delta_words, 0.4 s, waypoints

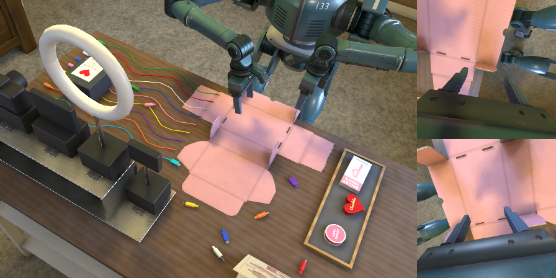R 173 922 873, 18 98 -10, -50 0 -87, 76. L 368 906 889, -5 100 2, 49 1 87, 80. Base. Camera 1007, 5 79 61, 100 -6 0

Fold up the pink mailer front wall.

R right 1 down 2 near 1 tipaway 0 L left 3 down 2 away 1 tipaway 0 B500500500
